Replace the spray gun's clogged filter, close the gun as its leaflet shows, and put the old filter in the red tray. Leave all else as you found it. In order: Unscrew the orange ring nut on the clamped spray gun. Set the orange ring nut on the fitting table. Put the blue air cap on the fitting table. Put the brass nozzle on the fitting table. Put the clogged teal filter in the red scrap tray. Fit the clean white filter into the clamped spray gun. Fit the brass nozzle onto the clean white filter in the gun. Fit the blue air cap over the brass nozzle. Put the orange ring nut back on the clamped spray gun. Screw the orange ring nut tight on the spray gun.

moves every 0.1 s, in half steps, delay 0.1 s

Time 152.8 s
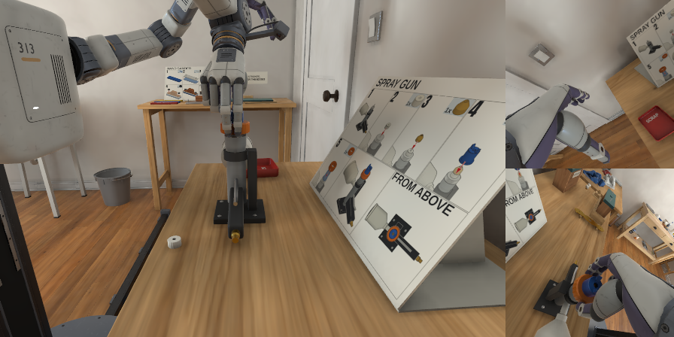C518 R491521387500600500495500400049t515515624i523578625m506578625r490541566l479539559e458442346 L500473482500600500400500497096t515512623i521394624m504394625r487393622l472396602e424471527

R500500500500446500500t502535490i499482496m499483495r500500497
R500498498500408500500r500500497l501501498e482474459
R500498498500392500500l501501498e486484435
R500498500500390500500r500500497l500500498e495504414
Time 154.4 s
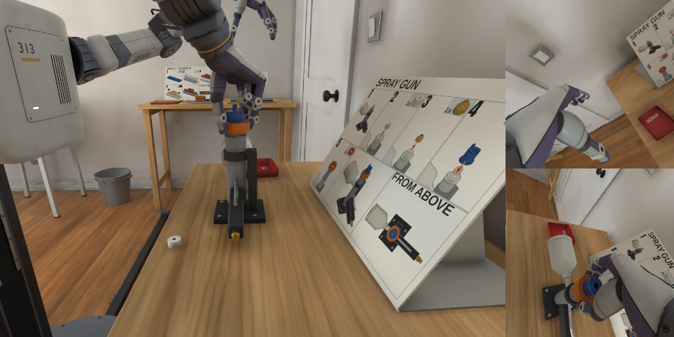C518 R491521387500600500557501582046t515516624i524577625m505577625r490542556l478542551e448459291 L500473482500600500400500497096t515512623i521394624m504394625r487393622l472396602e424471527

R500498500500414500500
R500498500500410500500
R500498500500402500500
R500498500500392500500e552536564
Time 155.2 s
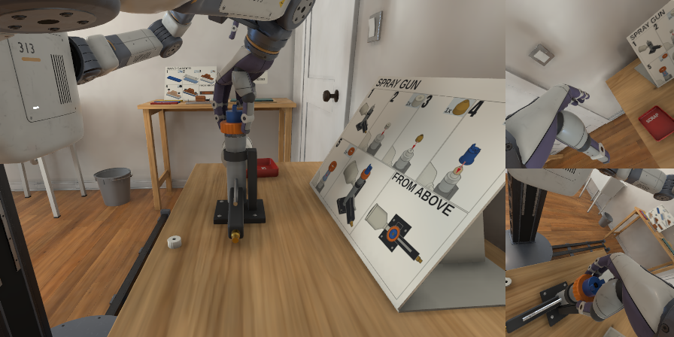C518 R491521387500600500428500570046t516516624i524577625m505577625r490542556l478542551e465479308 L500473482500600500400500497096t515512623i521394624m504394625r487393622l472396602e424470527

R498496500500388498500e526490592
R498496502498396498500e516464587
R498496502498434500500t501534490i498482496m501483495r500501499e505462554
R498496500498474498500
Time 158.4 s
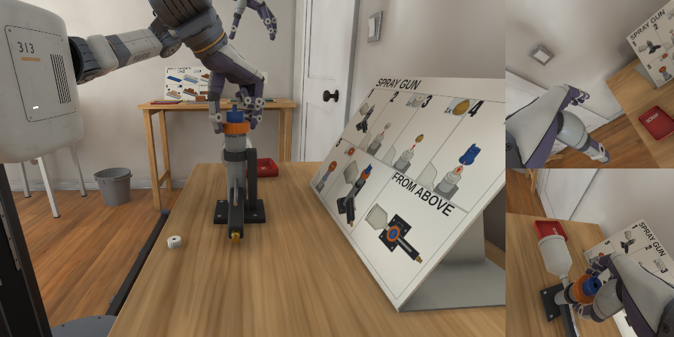C518 R491521387500600500578500563058t515510624i523583625m506583625r490541566l478539559e441436304 L500473482500600500400500497096t515512623i521394624m504394625r487393622l472396602e424470527

R502500500500582500500e529508530
R502500502500598500500
R502500504500608500500
R500500504500612500500
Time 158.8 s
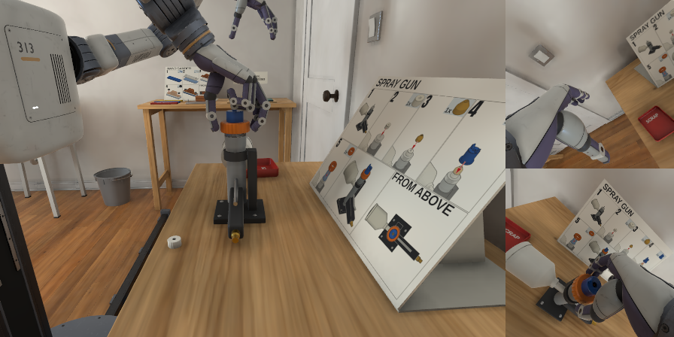C518 R491521387500600500600500504058t515510624i523583625m506583625r490541566l478539559e444434312 L500473481500600500400500497096t515512623i521394624m504394625r487393622l472396602e424470527

R500500502500612500500e534506593
R500502500500612500500e558548565
R500504498500612502500e557556557
R500504498500612502500
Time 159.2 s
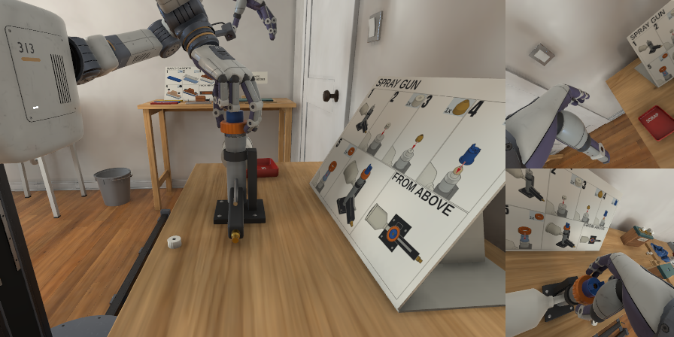C518 R491521387501600501571500429058t515510624i523583625m506583625r490541566l478539559e452436331 L500473482500600500400500497096t515512623i521394624m504394625r487393622l472396602e424470527

R498500502500610502500
R496500502500608502500e514516563
R498500502500572502500
R500500500500530500500
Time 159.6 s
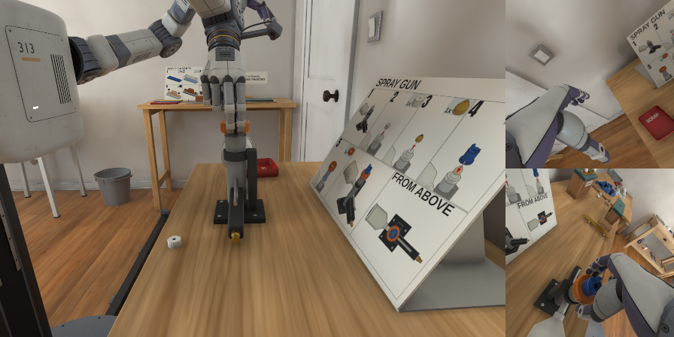C518 R491521387500600500501500400058t515510624i523583625m506583625r490541566l478539559e458442343 L500473482500600500400500497096t515512623i521394624m504394625r487393622l472396602e424470527

hold
hold
Rt500503500i500497500m500496500
Rt500508500i500492500m500491500
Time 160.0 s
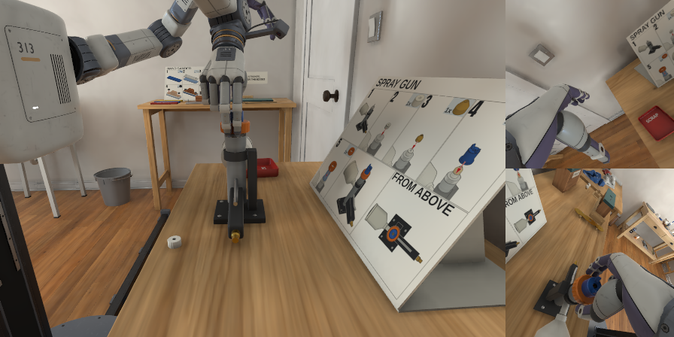C518 R491521387500600500494500400058t515510624i523583625m506583625r490541566l478539559e458443345 L500473482500600500400500497096t515512623i521394624m504394625r487393622l472396602e424470527

Ri500496500m500496500r500500499
Rt500501500m500498500r500499500
Rt501509499i500495500m500495499r500500499
Rt502523496i499488499m500488497r500500497l501500498
R500500500500498500500t503535491i499483497m500483495
R500500500500468500500r500500497l501500497
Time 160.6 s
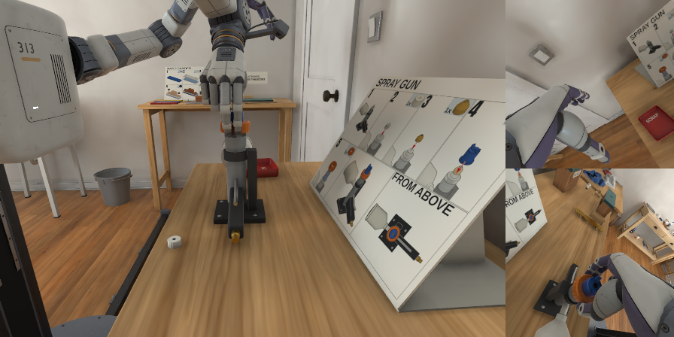C518 R491521387500600500495500400048t515515624i524578626m506577626r490540565l478539559e458443345 L500473482500600500400500497096t515512623i521394624m504394625r487393622l472396602e424470527

R502500500500426500500t503535490i498481496m499482494r500500497
R502500500500404500500l501500498e482476455
R500500500500398500500r500500497l500500498e485486439
R500500500500398500500e497508416
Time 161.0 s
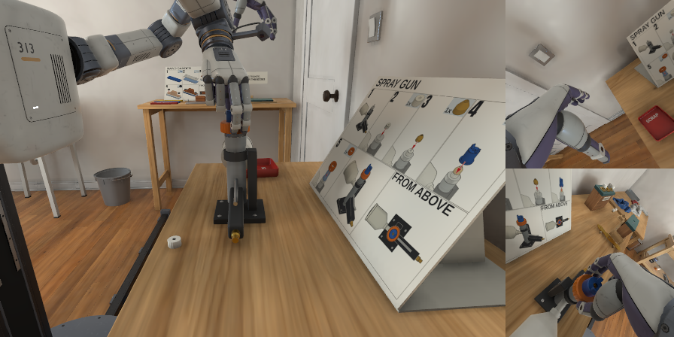C518 R491521387500600500530500404046t515516624i524577626m506577625r490540562l479539556e456440340 L500473482500600500400500497096t515512623i521394624m504394625r487393622l472396602e424470527

R500500500500398500500m501482495r500501497l500500498
R500500500500400500500
R500500500500400500500t502535490r500501497l500501498e480520403
R500500500500400500500
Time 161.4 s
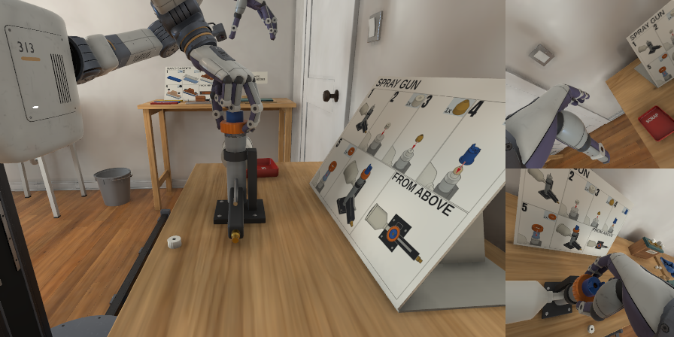C518 R491521387500600500591500459046t516516624i524577626m506577625r490541558l479540553e454442321 L500473482500600500400500497096t515512623i521394624m504394625r487393622l472396602e424470527

R500500500500400500500e475536402
R500500500500402500500r500501499l500501499
R500500500500404500500
R500500500500410500500e485546441
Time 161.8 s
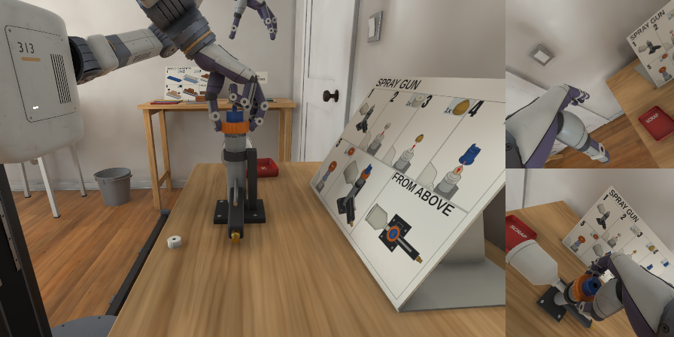C518 R491521387500600500597500523046t515516625i524577626m506577625r490541557l478540552e450449301 L500473482500600500400500497096t515512623i521394624m504394625r487393622l472396602e424470527

R500500500502420500500r499501499l500501499
R500500502502424500500
R500500500500422500500
R498500500500420500500
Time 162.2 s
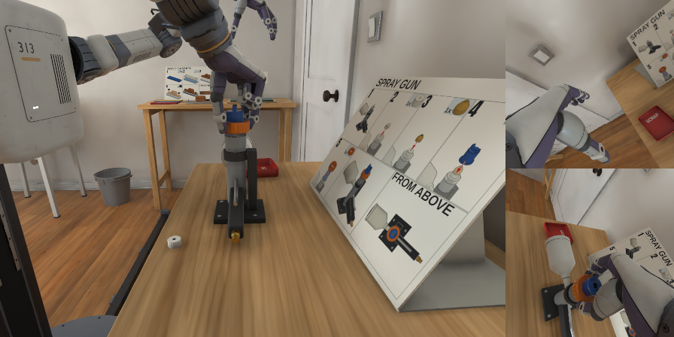C518 R491521387500600500560500580046t515516624i524577626m506577625r490542556l478542551e448459291 L500473482500600500400500497096t515512623i521394624m504394625r487393622l472396602e424470527

R500500500500418500500
R500500500500412500500
R498500500500404500500
R498500500500400500500e547536556
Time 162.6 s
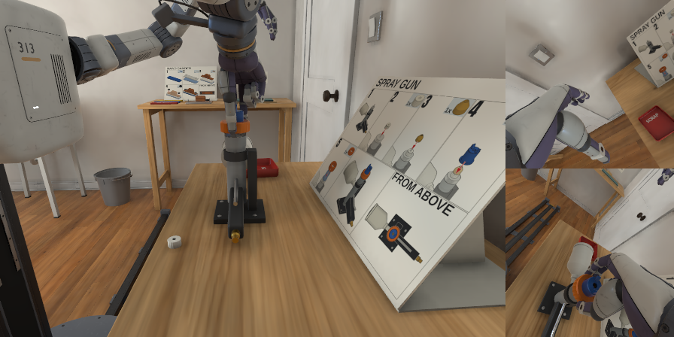C518 R491521387500600500503500600046t515517624i524577626m506577625r490543556l478542551e454472292 L500473482500600500400500497096t515512623i521394624m504394625r487393622l472396602e424470527

R500500500500396500500
R498500500500398498500
R498500500500398500500e541506585
R500500500498396500500
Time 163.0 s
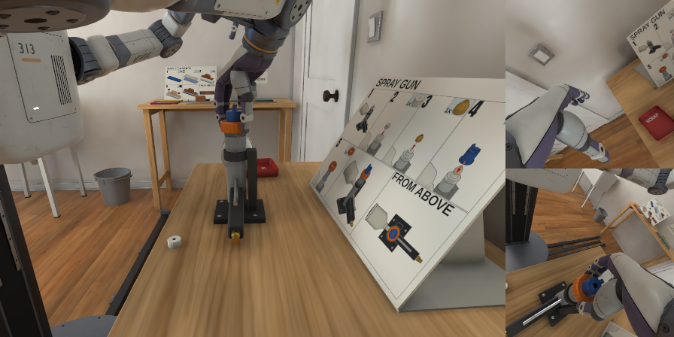C518 R491521387500600500435500576046t515516624i524577626m506577626r490543556l478542551e464480305 L500473482500600500400500497096t515512623i521394624m504394625r487393622l472396602e424471527

R500498500498410498500
R498492500498448498500
R500490498498484500500
R500492498
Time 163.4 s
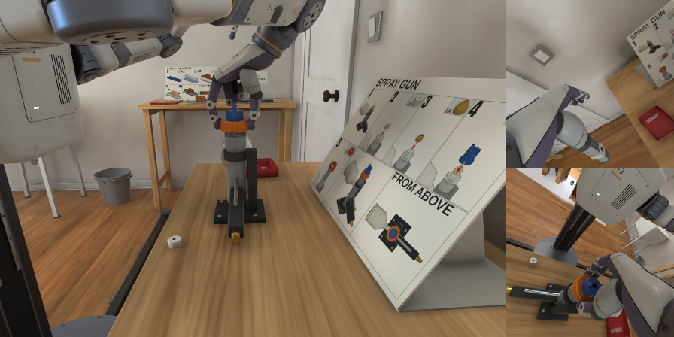C518 R491520387500600500403500525046t515516625i524577626m506577626r490543556l478542551e469480320 L500473482500600500400500497096t515512623i521394624m504394625r487393622l472396602e424470527

hold
hold
hold
R500486500
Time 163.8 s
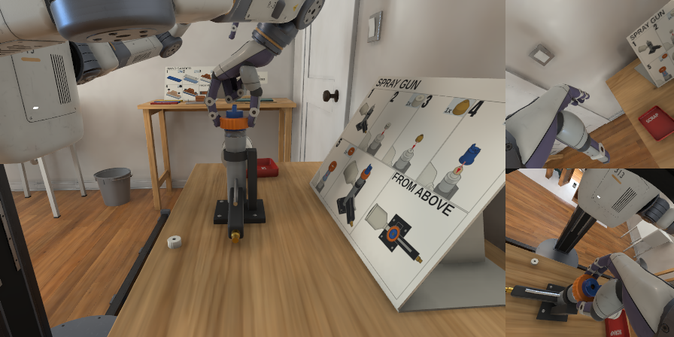C518 R491519387500600500403500524046t515516625i524577626m506577626r490543556l478542551e469479321 L500473482500600500400500497096t515512623i521394624m504394625r487393622l472396602e424470527

R500470500e498480504
R500458500e494474501
R500454498500502500500e496476502
R501454494500510500500e493480493
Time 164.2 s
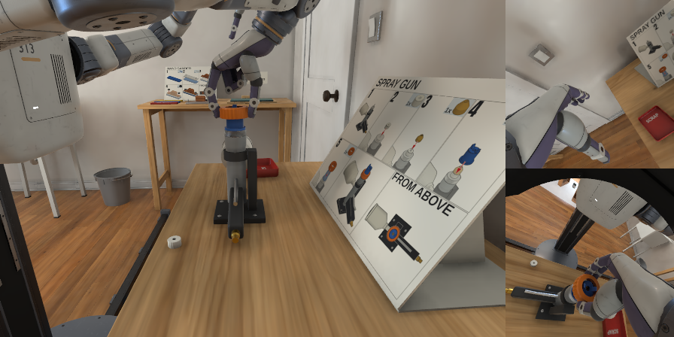C518 R491514387500600500403500525046t515516625i524577626m506577626r490543556l478542551e469476321 L500473482500600500400500497096t515512623i521394624m504394625r487393622l472396602e424470527

R503460488500522500500e490478481
R509474465500542500500
R513490441500562500500
R517512418500582500500e450512382
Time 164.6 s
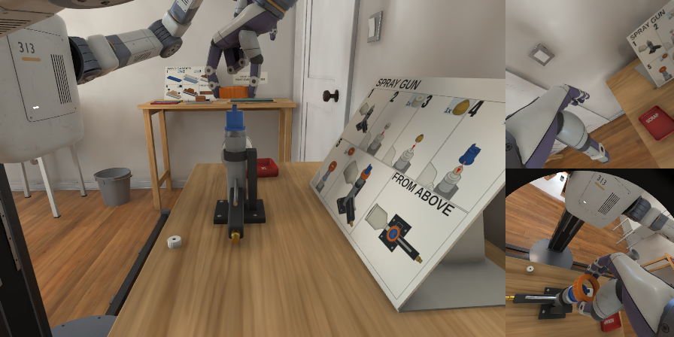C518 R492505384500600500409500541046t515516624i524577626m506577626r490543556l478542551e467472316 L500473482500600500400500497096t515512623i521394624m504394625r487393622l472396602e424470527

R520528406500594500500e430512370
R520538406502598500500e419520373
R518544410502600500500e412520385
R517552414500600500500e409520401
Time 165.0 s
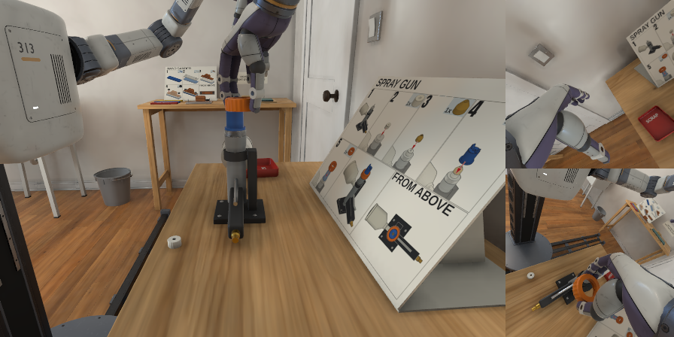C518 R496510365500600500453500588046t515516624i524577626m506577626r490543556l478542551e454475291 L500473482500600500400500497096t515512623i521394624m504394625r487393622l472396602e424471527

R517556418500598500500e408522416
R517560422500598500500e414522431
R518564424500598500500e419516445
R514570431500596498500e430516458
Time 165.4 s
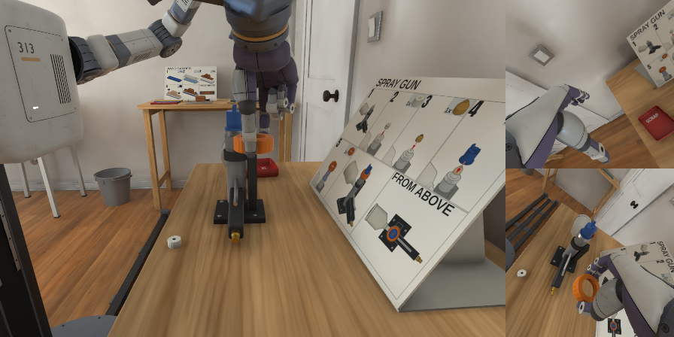C518 R500522347499600500525500597046t515516624i524577626m506577626r490543556l478542551e435479272 L500473482500600500400500497096t515512623i521394624m504394625r487393622l472396602e424470527

R513574439500594498500e445514471
R512576451500590500500
R510576459498586500500
R509578469498582500500e504532498
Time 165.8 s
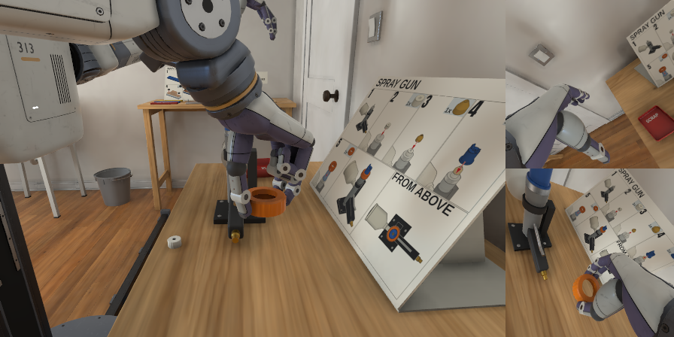C518 R503538334500600501581500559046t515516624i524577626m506577626r490543556l478542551e423483265 L500473482500600500400500497096t515512623i521394624m504394625r487393622l472396602e424471527

R506586479498582500500e525534510
R503582488498564498500e533524515
R504568496498532498500
R502552500
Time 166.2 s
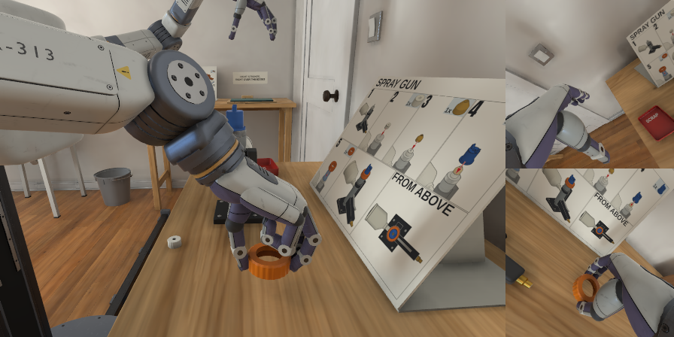C518 R504555329500600500600500507046t515516624i524577626m506577626r490543556l478542551e426488266 L500473482500600500400500497096t515512623i521394624m504394625r487393622l472396602e424471527

R500540500
R500522500
hold
hold
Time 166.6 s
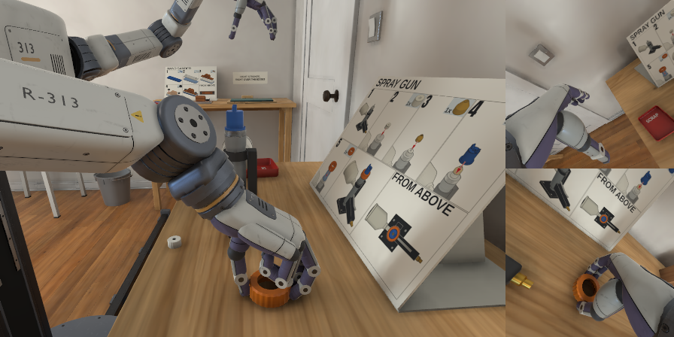C518 R505564329500600500600500503046t515516625i524577626m506576625r490543556l478542551e428491267 L500473482500600500400500497096t515512623i521394624m504394625r487393622l472396602e424470527

R500502500t502526494i497486497m500487496
Rt501509499i499495499m500495499
Rt500499500i500501500m500501500
Rt500497500i501503500m500503500
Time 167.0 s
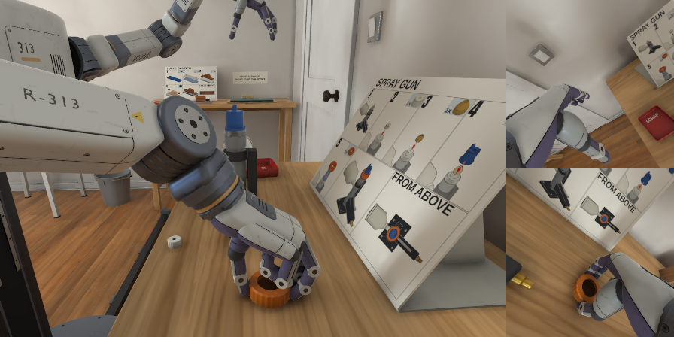C518 R505564329500600500600500503047t515515625i524577625m506576625r490543556l478542551e428491267 L500473482500600500400500497096t515512623i521394624m504394625r487393622l472396602e424470527

Rt500496500i500505500m500506500
Rt500491500i500510500m500510500r500499504l501498503
Ri499509500m501511500l501497505
Rt500493499i499505500m501509500r500498507l501498506
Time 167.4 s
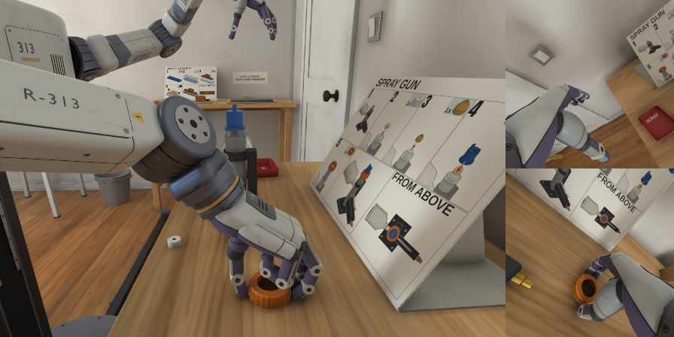C518 R504564329500600500600500503060t515509625i524585626m506583625r490542557l478541552e428491267 L500473482500600500400500497096t515512623i521394624m504394625r487393622l472396602e424470527

R500500500t500500499i499499500m501506500r500499504
R500486500t500503500i500497500l500500504
R502468502r500500502l500500502
R501444506m500496500r500500502l500500502
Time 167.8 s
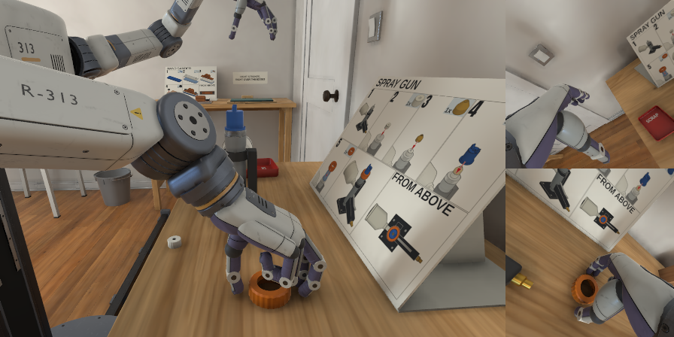C518 R504562329500600500600500503066t515507624i524586626m507591625r490541563l478539558e428491267 L500473482500600500400500497096t515512623i521394624m504394625r487393622l472396602e424471527

R497428512m500495500r500500502l501500501
R492418529m500495500r500500502
R490416545e517466511
R489418557
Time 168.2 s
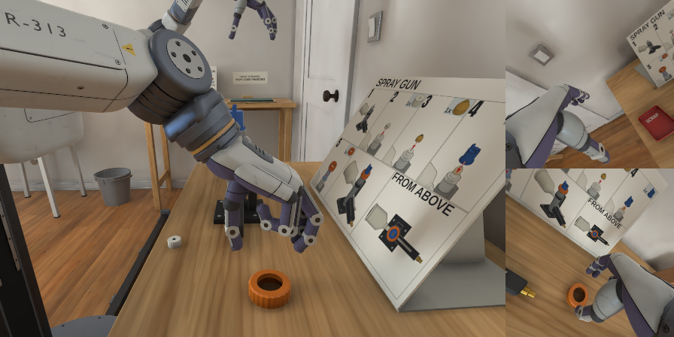C518 R503547333500600500600500503062t515508624i524585625m507586625r490540565l479539559e427487267 L500473482500600500400500497096t515512623i521394624m504394625r487393622l472396602e424470527

R488420565r500500501
R484424570
R484428572
R484432576e546456540
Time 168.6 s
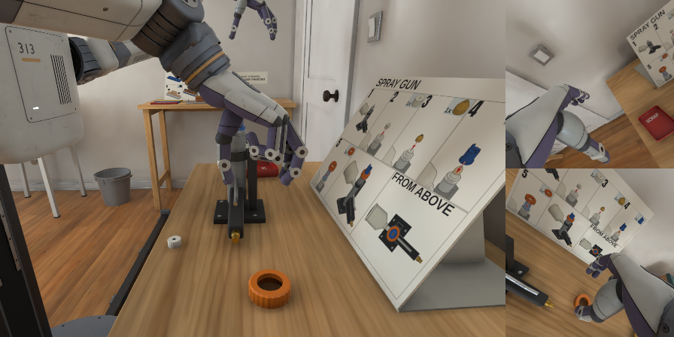C518 R500530347500600500600500503062t515508625i524585625m507585625r490540566l479539559e434480271 L500473482500600500400500497096t515512623i521394624m504394625r487393622l472396602e424471527

R483436578e546450548
R483438580
R483442582
R481446584
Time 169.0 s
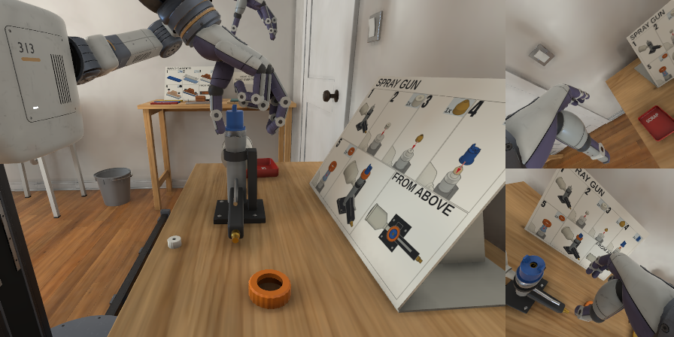C518 R496516364500600500600500503062t515508625i524585625m507585625r490540566l479539559e444470282 L500473482500600500400500497096t515512623i521394624m504394625r487393622l472396602e424470527

R481450586
R483462580e534458567
R484478572e527464562
R488502549
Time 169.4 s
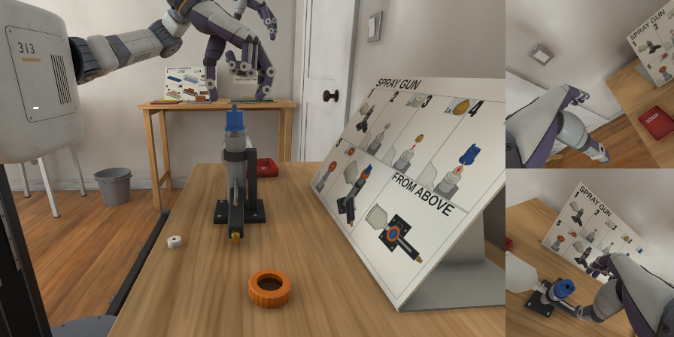C518 R492506381500600500600500503062t515508625i524585625m507585625r490540566l479539559e453461296 L500473482500600500400500497096t515512623i521394624m504394625r487393622l472396602e424471527

R492524529
R497542510
R500548502
R500542500
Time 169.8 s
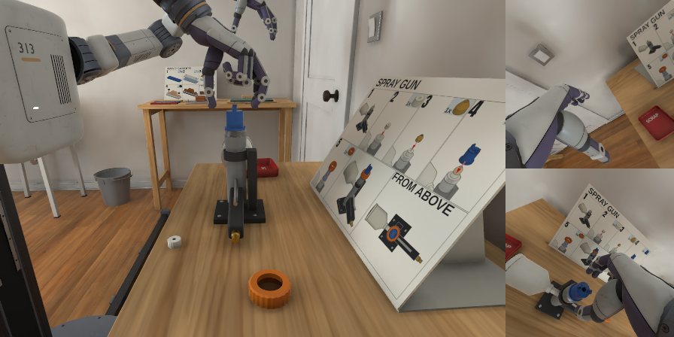C518 R491512387500600500600500503062t515508625i524585625m507585625r490540566l479539559e457460303 L500473482500600500400500497096t515512623i521394624m504394625r487393622l472396602e424471527

R500530500
R500516500
hold
hold
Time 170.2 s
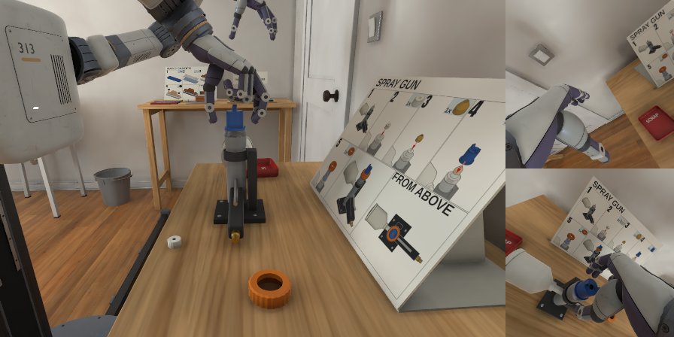C518 R491518387500600500600500503062t515508625i524585625m507585625r490540566l479539559e458464303 L500473482500600500400500497096t515512623i521394624m504394625r487393622l472396602e424471527

hold
R500500500t500511500i500488500m500488500
hold
Rt500511500i500488500m500488500
Rt500510500i500488500m500488500
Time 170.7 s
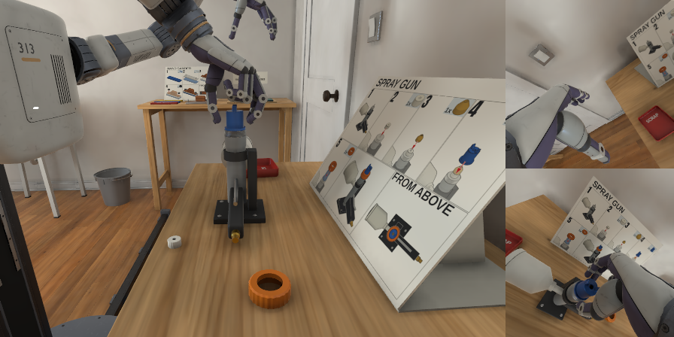C518 R491518387500600500600500503043t515517625i524575626m507575625r490540566l479539559e458464303 L500473482500600500400500497096t515512623i521394624m504394625r487393622l472396602e424471527

Rt500510500i500494500m500495500
Rt500509500i500494500m500495500
Rt500501500i500497500m500497500
Rt501504499i499494499m499495499r500500499
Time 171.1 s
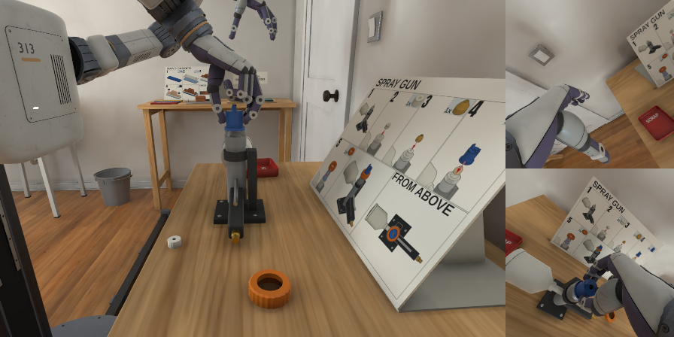C518 R491518387500600500600500503028t515526625i524568626m507568626r490540566l479539559e458464303 L500473482500600500400500497096t515512623i521394624m504394625r487393622l472396602e424471527

Rt501512496i499491497m499492497r500500497l500500497
Rt502519494i499490497m499492496
R500498500m500493497r500500497l501500497
R500494500t502520495i498490498m500492498r500500497l501501498
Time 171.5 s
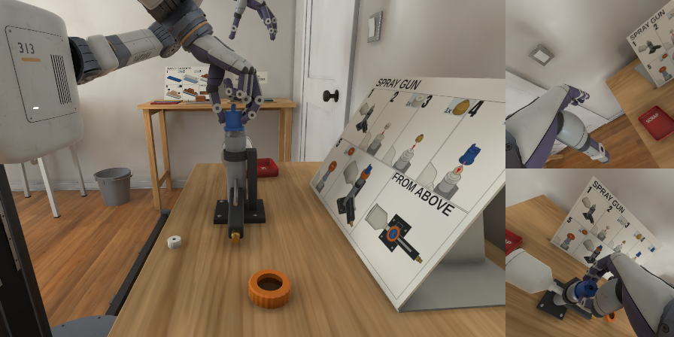C518 R491518387500600500600500503025t515525624i524565625m506565625r490540563l479539557e458464303 L500473482500600500400500497096t515512623i521394624m504394625r487393622l472396602e424471527

R500482500i498490497l501501498
R500470500t501518495i498489497m500491497r500500497l500500498
R500460498l500500498
R500456498r500501497l500500498e490478499
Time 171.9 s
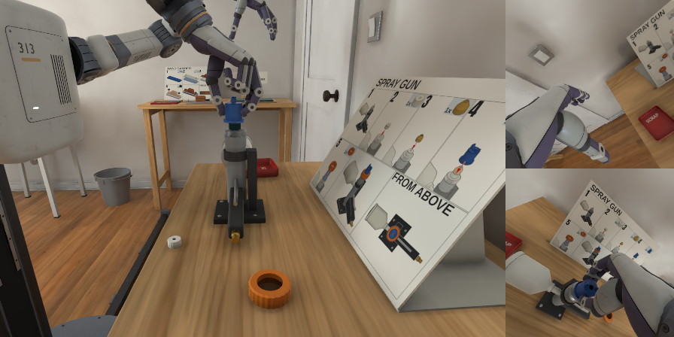C518 R491513387500600500600500503025t515526624i524565626m506566625r490540560l479540554e458462303 L500473482500600500400500497096t515512623i521394624m504394625r487393622l472396602e424471527

R499464486e485480487
R495480466t502517495i498490497r500501498l500501498
R493504442
R491526424r500501498
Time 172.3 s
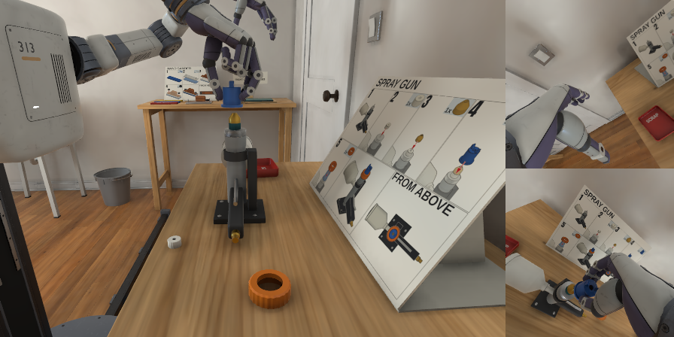C518 R490507382500600500600500503025t515526624i524565626m507565625r490541558l478541552e454459299 L500473482500600500400500497096t515512623i521394624m504394625r487393622l472396602e424470527

R491544414
R489556415t502519495l500501499
R489562419e444544431
R489566423
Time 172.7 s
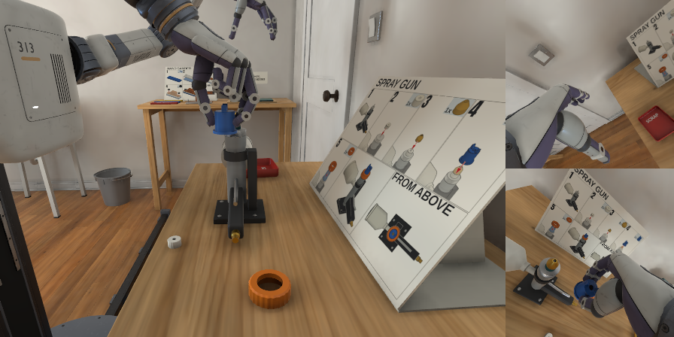C518 R488517364500600500600500503025t515525624i523565626m507565625r490542556l478542551e445468284 L500473482500600500400500497096t515512623i521394624m504394625r487393622l472396602e424470527

R490570427
R492574430
R492580434
R493584440
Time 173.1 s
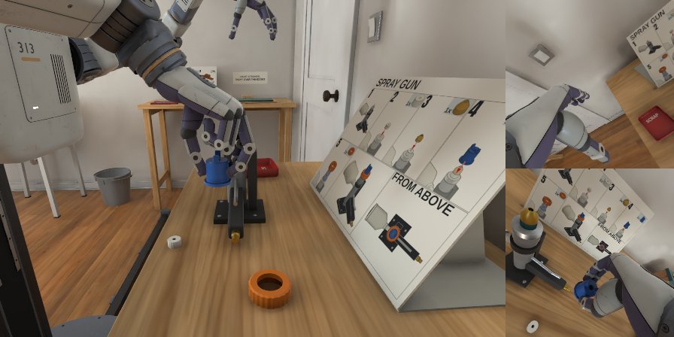C518 R487532349500600500600500503025t515526624i523565626m507565625r490542556l478542551e433478271 L500473482500600500400500497096t515512623i521394624m504394625r487393622l472396602e424470527

R494586454
R495586470e479526488
R499580484
R499566494
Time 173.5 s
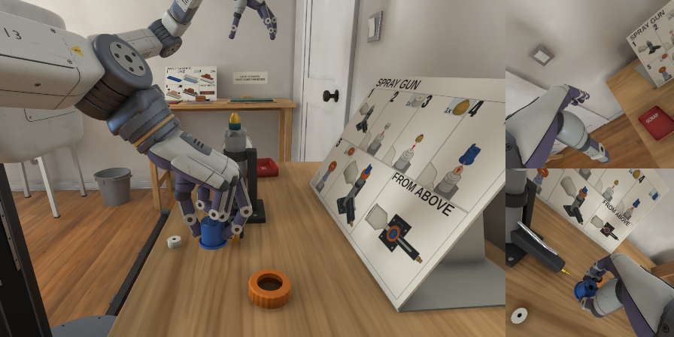C518 R485551340500600500600500503025t515526624i523565626m507565625r490542556l478542551e424487265 L500473482500600500400500497096t515512623i521394624m504394625r487393622l472396602e424470527

R500552498
R500536500
R500520500
hold
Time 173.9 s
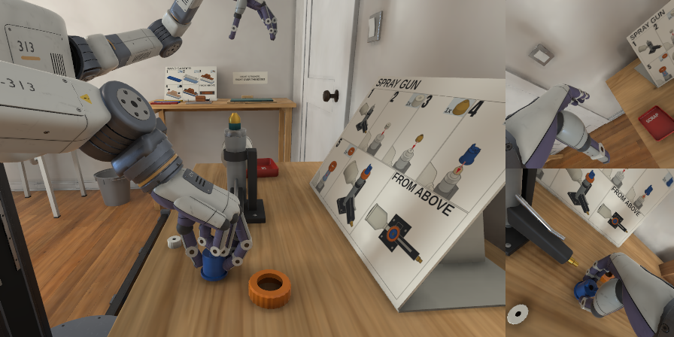C518 R485561339500600500600500503025t515526624i523565626m507565625r490542556l478542551e425491265 L500473482500600500400500497096t515512623i521394624m504394625r487393622l472396602e424470527

hold
hold
Rt501510498i500495499m500496499
Rt500501500i500499500m500499500
Rt500498500i500502500m500502500
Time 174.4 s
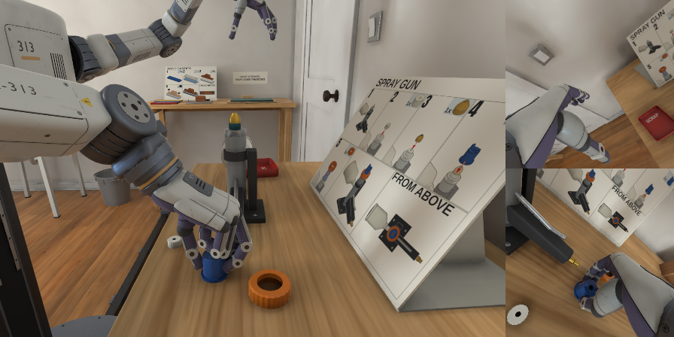C518 R486561339500600500600500503026t515525624i524565626m507566625r490542556l478542551e426491266 L500473482500600500400500497096t515512623i521394624m504394625r487393622l472396602e424470527

Rt500496500i499504500m500504500
Rt500493500i500510500m500509500r500499502l500499501
Rm500508500r500497503l501497503
Rt500497500i500506500r500499506l500499504
